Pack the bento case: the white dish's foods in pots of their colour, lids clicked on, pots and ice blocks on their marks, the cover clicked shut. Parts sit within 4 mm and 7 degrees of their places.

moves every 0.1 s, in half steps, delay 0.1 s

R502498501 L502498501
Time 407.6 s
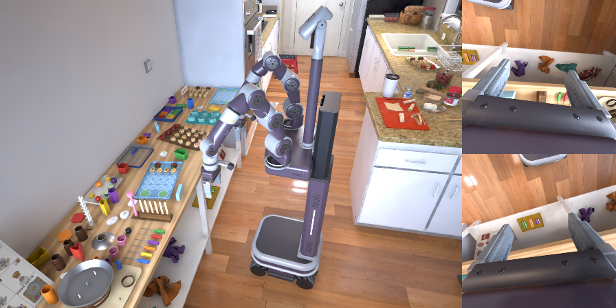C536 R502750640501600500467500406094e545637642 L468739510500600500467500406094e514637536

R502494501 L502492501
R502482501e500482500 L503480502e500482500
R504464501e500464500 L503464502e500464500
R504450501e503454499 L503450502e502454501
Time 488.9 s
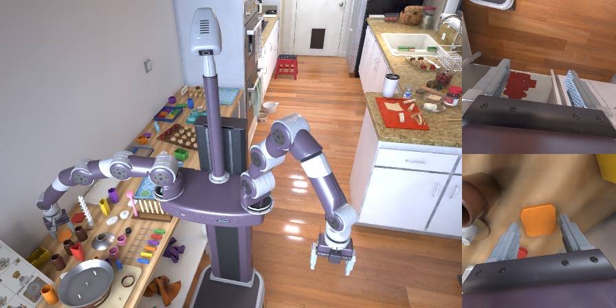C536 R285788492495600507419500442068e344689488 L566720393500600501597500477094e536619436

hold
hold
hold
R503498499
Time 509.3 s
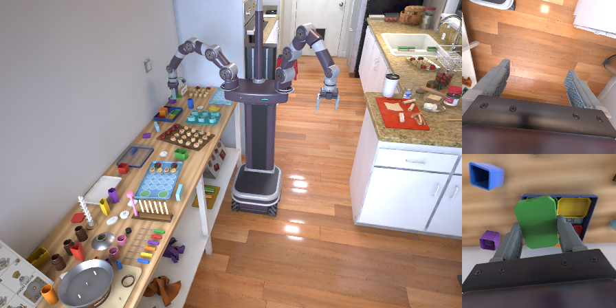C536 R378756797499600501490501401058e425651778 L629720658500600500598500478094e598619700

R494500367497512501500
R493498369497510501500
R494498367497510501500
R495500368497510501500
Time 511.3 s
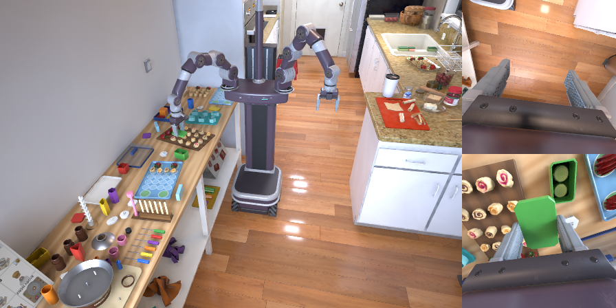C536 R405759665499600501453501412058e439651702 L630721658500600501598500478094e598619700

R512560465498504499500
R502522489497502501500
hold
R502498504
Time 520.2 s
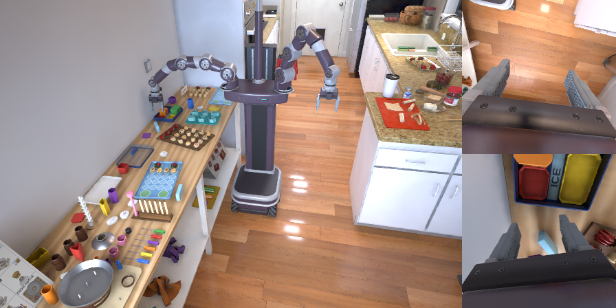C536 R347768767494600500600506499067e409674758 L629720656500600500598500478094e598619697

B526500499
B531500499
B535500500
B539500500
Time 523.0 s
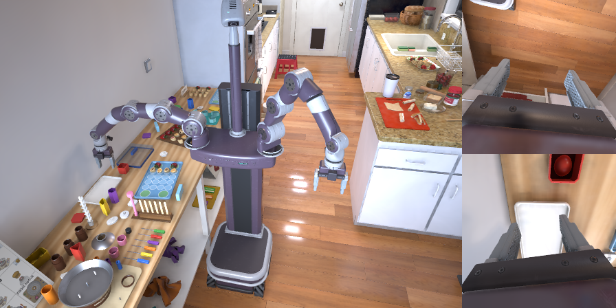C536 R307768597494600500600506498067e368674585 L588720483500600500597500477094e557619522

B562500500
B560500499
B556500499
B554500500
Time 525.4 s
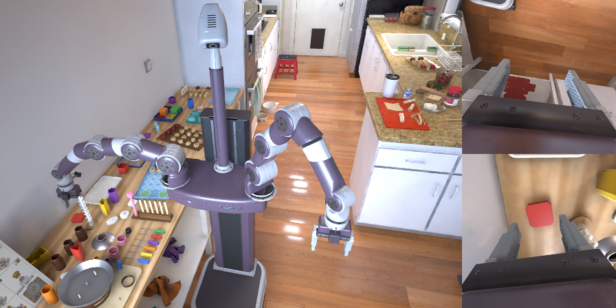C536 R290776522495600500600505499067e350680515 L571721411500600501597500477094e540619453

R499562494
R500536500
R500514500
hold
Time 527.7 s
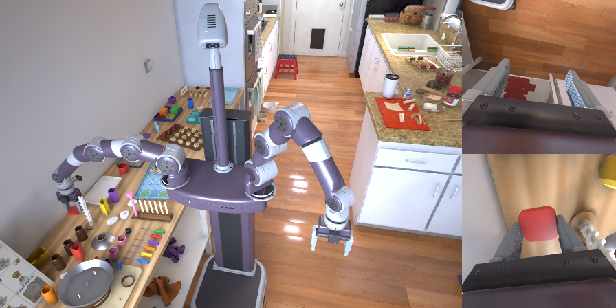C536 R290775521494600501599506488057e351678514 L571721411500600501597500477094e540619453

R504474501
R503494499500502500500
hold
hold
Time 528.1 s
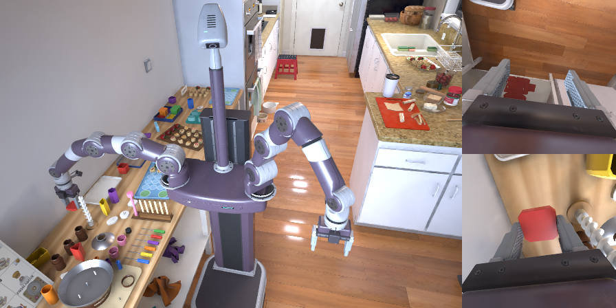C536 R291769520495600501597505478057e351673513 L570721411500600501597500477094e540619453

B498500500
B491500500
B481500500
R503496507 B470500501
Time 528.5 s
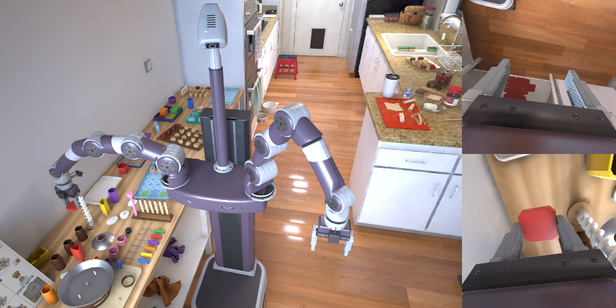C536 R291769521495600501597505478057e352673515 L571721411500600501597500477094e540619454

B460500501
B452500501
B445500501
B439499501
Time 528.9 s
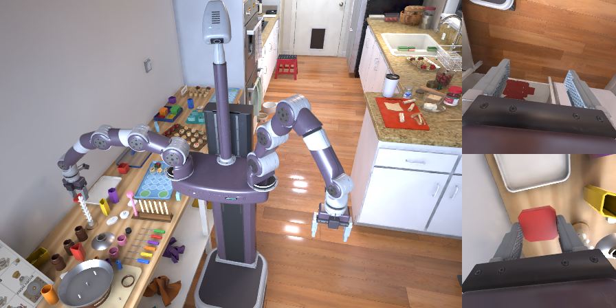C536 R295769537495600501597505478057e356673530 L575720428500600501597500477094e544619471

B435499501
B433500501
B431500501
B432500501
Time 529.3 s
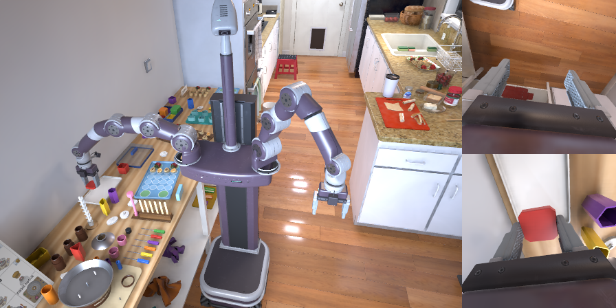C536 R301769563495600501597505478057e362673557 L581720455500600501597500477094e551619497

B434500501
B438500501
B443499501
B450499501
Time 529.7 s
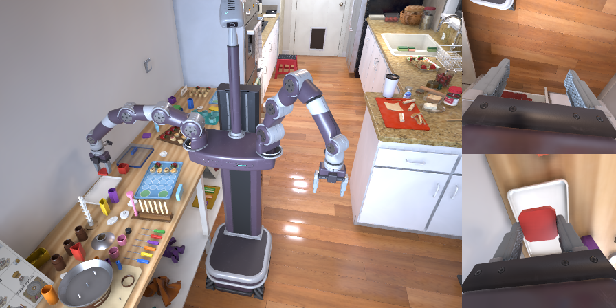C536 R307769591495600501598505479057e368673584 L588720483500600500597500477094e557619525

B457500500
B466500500
B476500500
B486500501
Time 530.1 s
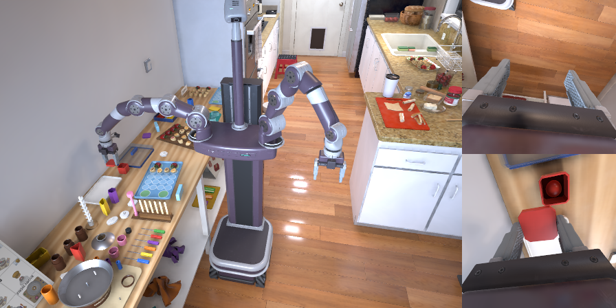C536 R311769609495600501598505479057e372673602 L592720502500600500597500478094e561619544

hold
hold
hold
hold
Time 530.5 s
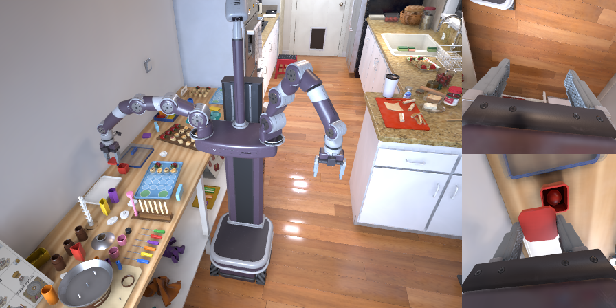C536 R312769612495600501598505479057e373673605 L593720505500600500597500478094e562619547

hold
R536510518
R563522528
R555532523
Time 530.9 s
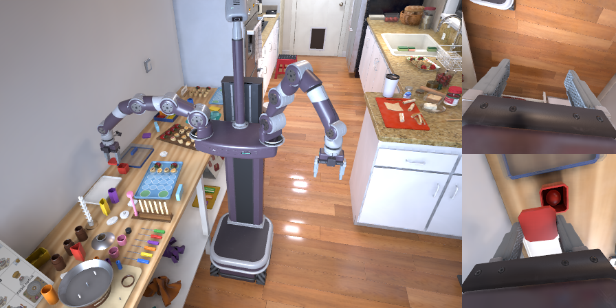C536 R314770613495600501598505479057e374672606 L593720505500600500597500478094e562619547

R527536511
R509534504
R502526501
R500520500
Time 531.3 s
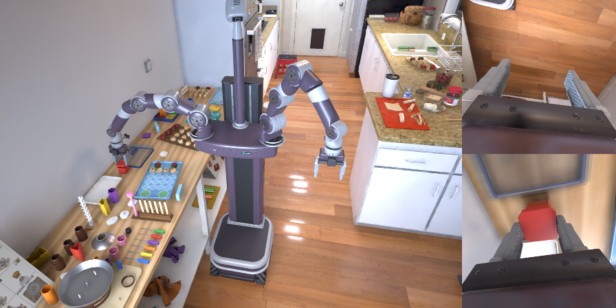C536 R322777616495600501598505479057e375672608 L593721505500600500597500478094e562619547

R503518499
R503518499
R503520499
R503522499
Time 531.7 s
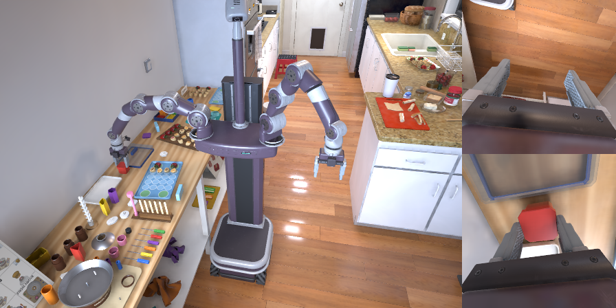C536 R321780616495600501598505479057e374675609 L593721505500600500597500478094e562619547

hold
hold
R503476502
R503432502500500500500
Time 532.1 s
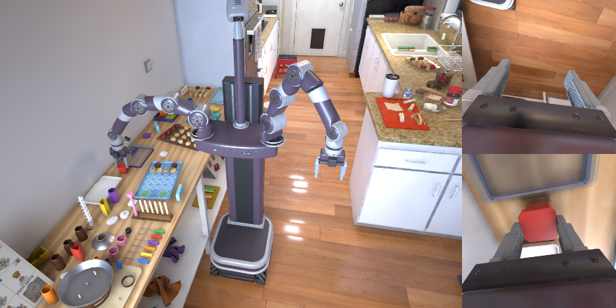C536 R322781616495600501598505479057e374676608 L594721505500600501597500478094e562619547

R499400504501502503500
R504398505
R503408521
R498422542502500501500
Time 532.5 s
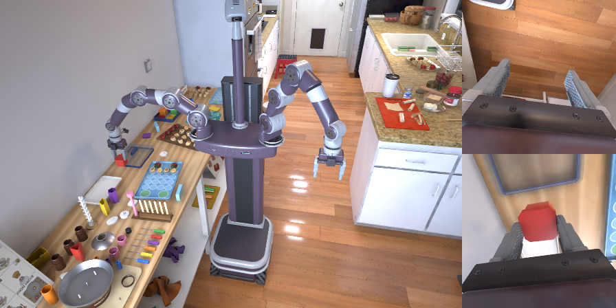C536 R322764617493600501597507478057e378662608 L593720505500600500597500478094e562619547

R492450565501502503500
R490480583
R487506586
R490522578502500501500
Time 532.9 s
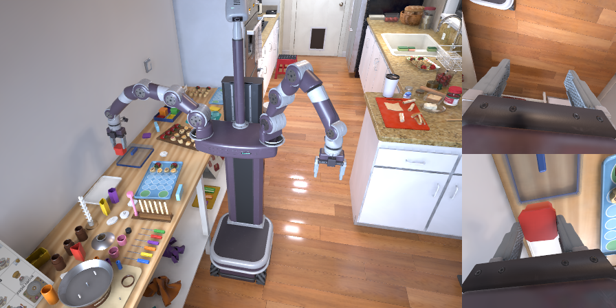C536 R320753630492600501597508477057e380658615 L593721505500600501597500478094e562619547

R496516548
R499504516
hold
R502498497
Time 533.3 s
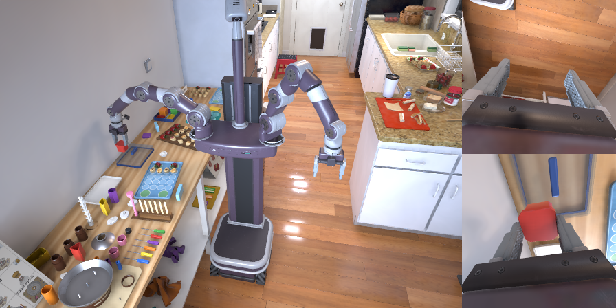C536 R318757641492600502597508477057e379663621 L593720505500600500597500478094e562619547

hold
hold
R501498498
hold
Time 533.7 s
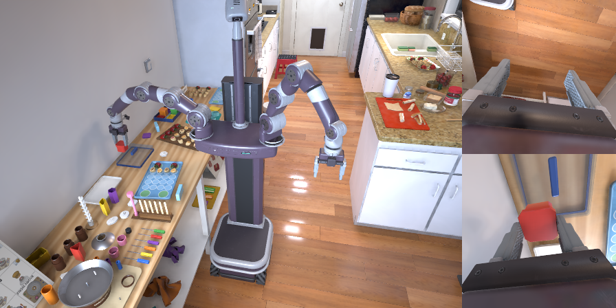C536 R318757640492600502597508477057e379663621 L593720505500600500597500478094e562619547

hold
hold
hold
B498500500
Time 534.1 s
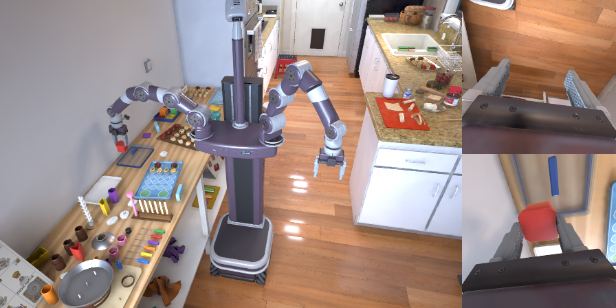C536 R318757640492600502597508477057e379663621 L593720505500600500597500478094e562619547

B493500500
B485500500
B477500500
B469500500
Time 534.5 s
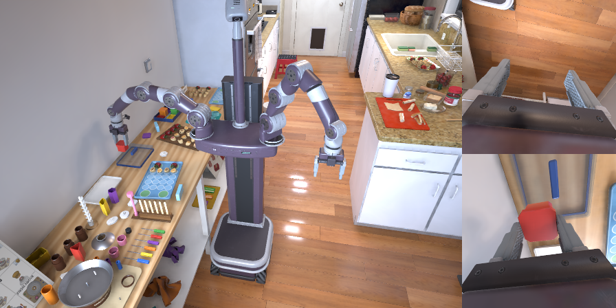C536 R319757642492600502597508477057e380663623 L593721507500600501597500478094e563619550

B462500500
B455500500
B450500500
B444500500
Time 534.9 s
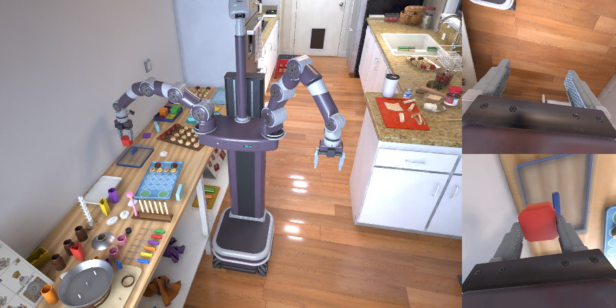C536 R322757656492600502597508477057e383663639 L596720521500600501597500478094e566619566

B440500501
B435500501
B432500500
B430501500
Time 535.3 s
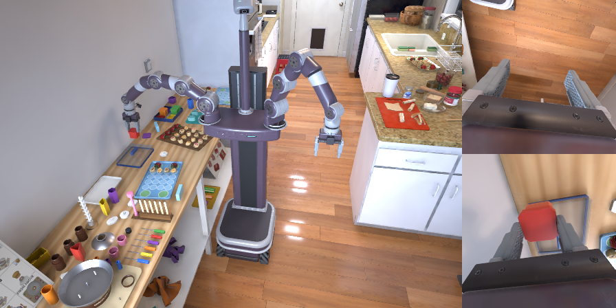C536 R328757682492600502597508478057e389663663 L603721548500600501598500478094e572619590

B429501500
B428500500
B428500500
B428500500
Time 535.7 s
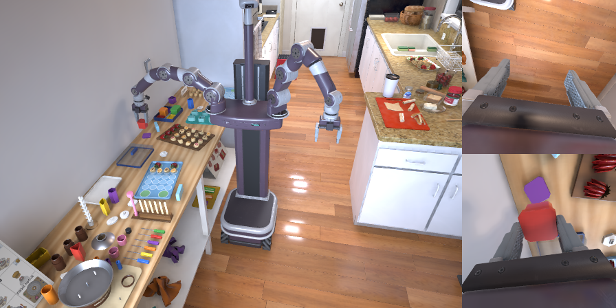C536 R335757713492600502597508478057e396663693 L610720578500600500598500478094e579619620

B430500500
B433500501
B437500501
B441500500
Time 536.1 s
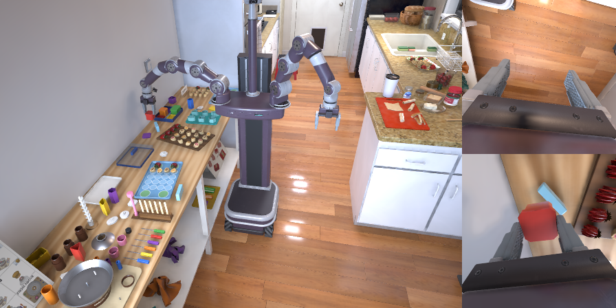C536 R341757742492600502597508478057e402663723 L617720608500600500598500478094e586619650

B446500500
B451500500
B458500500
B464500500
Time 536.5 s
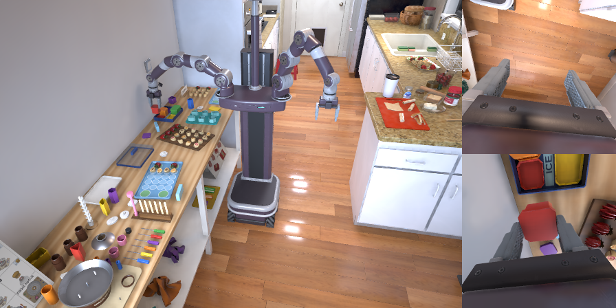C536 R346757763492600502597508478057e408663746 L621720629500600500598500478094e591619673

B472500500
B479500500
B487500500
B494500500
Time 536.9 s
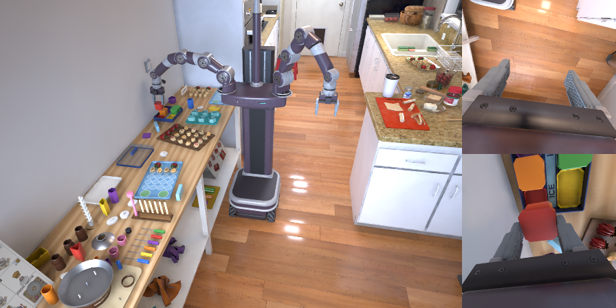C536 R349757777492600502597508478057e410663758 L625720643500600500598500478094e594619685

hold
hold
hold
hold
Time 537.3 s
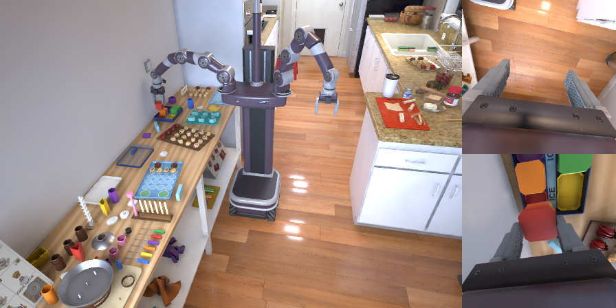C536 R350757779492600502597508478057e411663760 L625721645500600500598500478094e594619687

hold
R487534508499508497500
R474568514499514494500
R479568510
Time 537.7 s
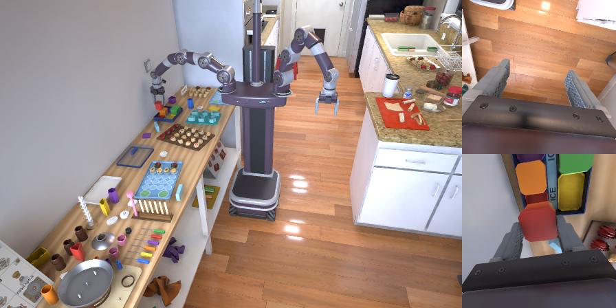C536 R349759780493600502597507476057e409667760 L625721645500600500598500478094e594619687

R491546503
R500528500
R506520499
R503518499
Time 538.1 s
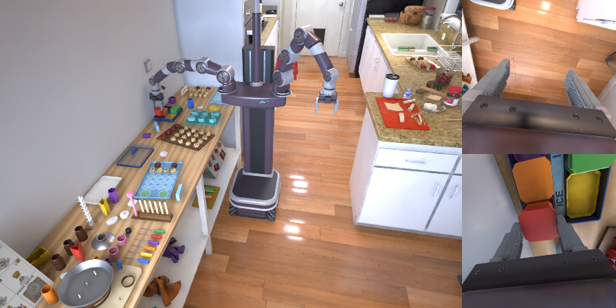C536 R345771781495600502596505472057e406680761 L625720645500600500598500478094e594619687

R500522500
R500522500
R501520498
R500518500
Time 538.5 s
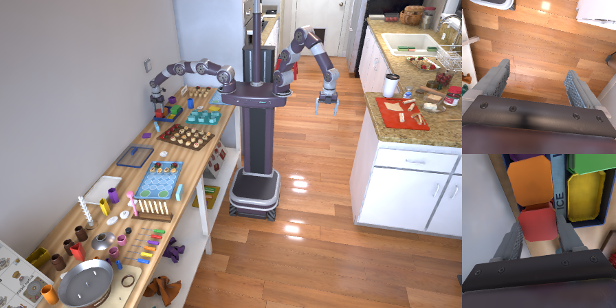C536 R346776781495600502596505472057e406684761 L625720645500600500598500478094e594619687

R503518499
R503510499
hold
hold
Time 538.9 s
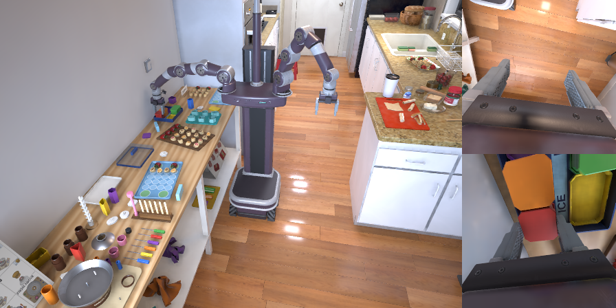C536 R346780781495600502596506472057e406687761 L625720645500600500598500478094e594619687

hold
hold
hold
hold
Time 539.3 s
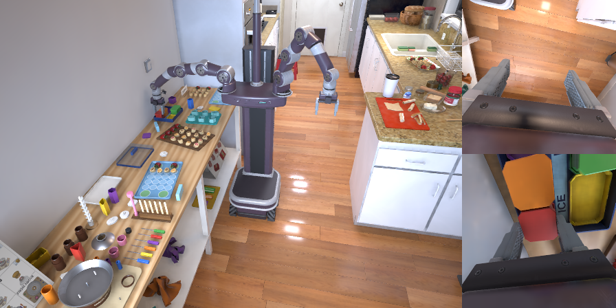C536 R346780781495600502596506472057e406687761 L625720645500600500598500478094e594619687

hold
hold
R502500501500500500510
R502500501500500500509
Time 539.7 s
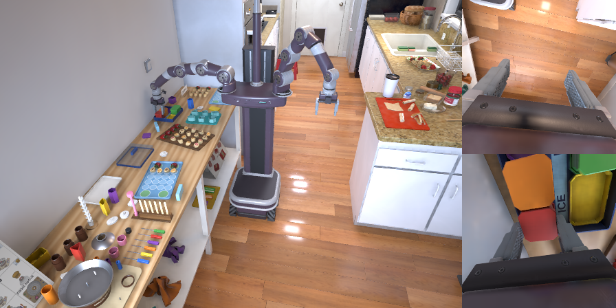C536 R346780781495600502596506472057e406687761 L625720645500600500598500478094e594619687

R500496500
R501470498
R502444494499504502500
R508432464494522501500
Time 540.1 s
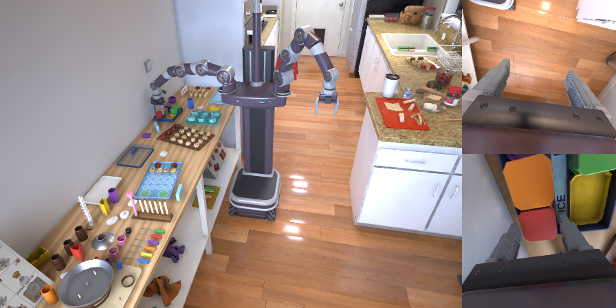C536 R346779781495600502596505472066e406685761 L625720645500600500598500478094e594619687

R511436427489542502500
R504456401486554503500
R491476390485556504500
R480492387485556507500
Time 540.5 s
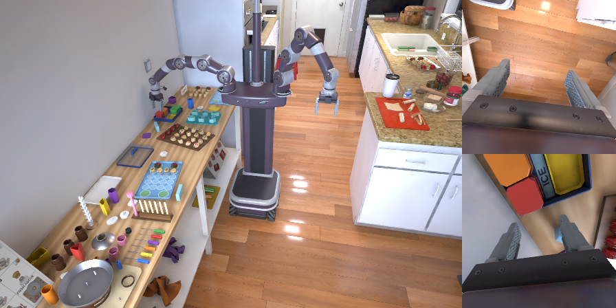C536 R347766768493600497585505447066e407670755 L625721645500600500598500478094e594619687

R477496385487558508500
R477498388487558508500
R476500389488556511500
R473516394489556512500
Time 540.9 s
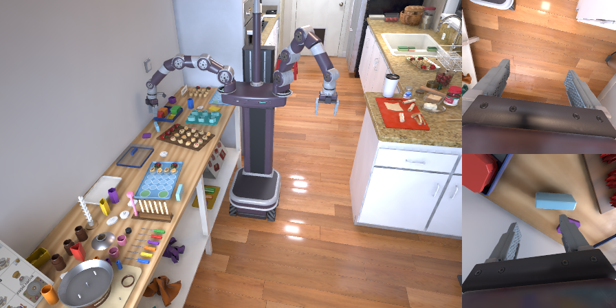C536 R342765744485599494556503417066e407667743 L625720645500600500598500478094e594619687

R470534402491554513500
R465558416492548512500
R464572432493538510500
R477552460497520508500
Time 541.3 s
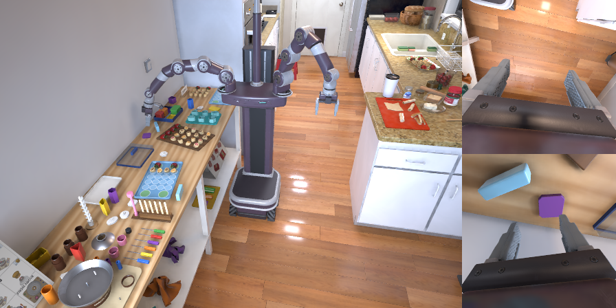C536 R336772724475597496519501402066e405673731 L625721645500600501598500478094e594619687

R493520485499506504500
hold
hold
hold
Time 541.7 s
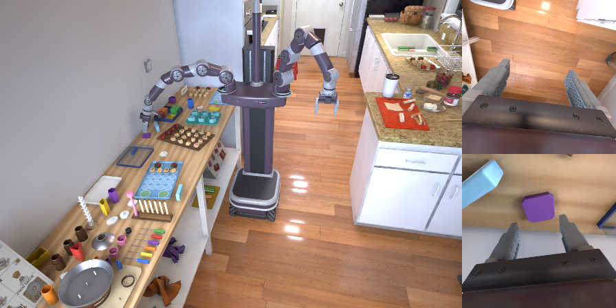C536 R333779718472596497510500401066e404680727 L625720645500600501598500478094e594619687

hold
R499498502
hold
hold
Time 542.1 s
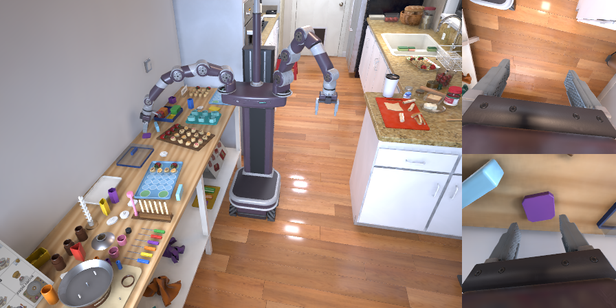C536 R333779718472596497510500401066e404680727 L625721645500600501598500478094e594619687

R502498501
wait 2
R502530497
R502560494499500497500
R503558495
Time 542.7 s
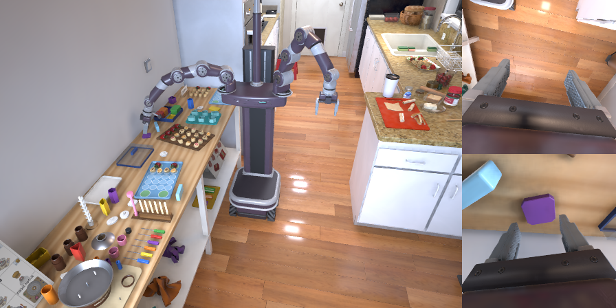C536 R333783718473596497510500401066e404683727 L625721645500600501598500478094e594619687

R501534498
R502514501
R503502502
hold
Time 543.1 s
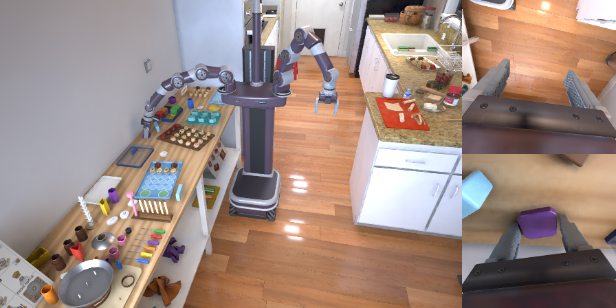C536 R333790718473596497510500401066e403692727 L625720645500600501598500478094e594619687

hold
R502498501500500500460
R502498501500500500460
R502498501500500500490
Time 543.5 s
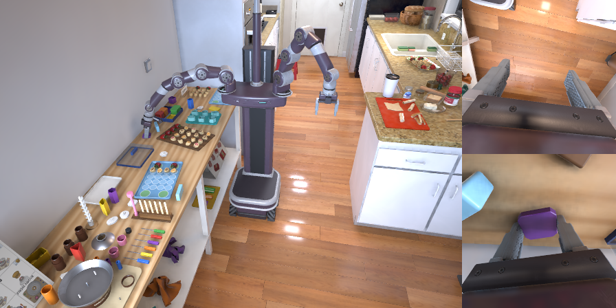C536 R333790718473596497510500401058e403692727 L625721645500600501598500478094e594619687

R502498501500500500490
R502492501500500500490
R502464501
R502432504499502502500
R507420524500514500500
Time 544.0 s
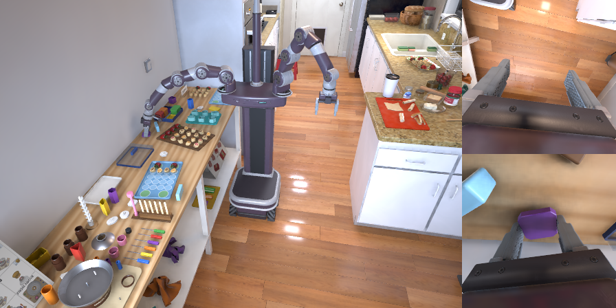C536 R333786718473596497510500401057e403689727 L625720645500600501598500478094e594619687

R512422550500528500500
R516436569500534500500
R517450582500536500500
R518470590501536498500
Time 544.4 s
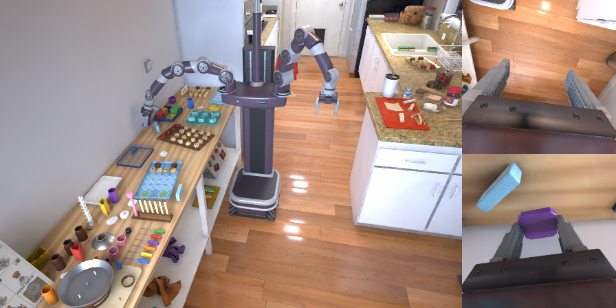C536 R335771729472596502491499400057e405673731 L625721645500600501598500478094e594619687

R519486596501536498500
R520496598500536500500
R518496597500534500500
R521498597500528500500
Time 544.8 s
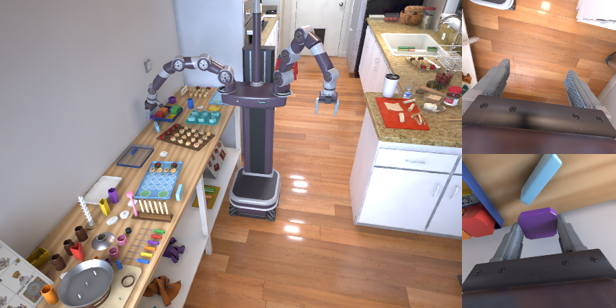C536 R339768749474596509465499406057e407668740 L625720645500600501598500478094e594619687

R520498591500520500500
R513498560501512498500
hold
R502498501
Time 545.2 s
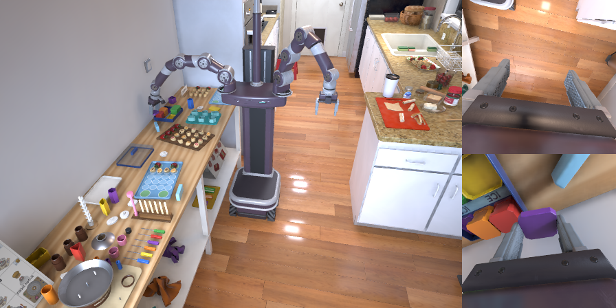C536 R341768764476596512454499411057e408668748 L625720645500600500598500478094e594619687

hold
hold
hold
R503498499
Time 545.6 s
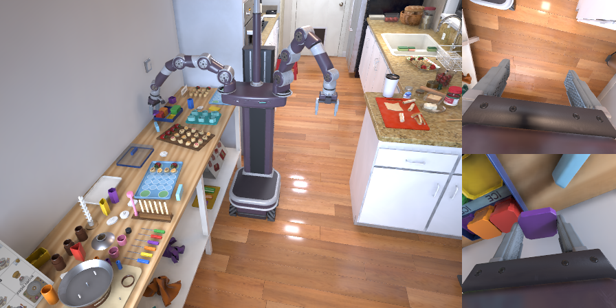C536 R341768764476596512453500412057e408668748 L625721645500600501598500478094e594619687

hold
R503496499
hold
R503498499
hold
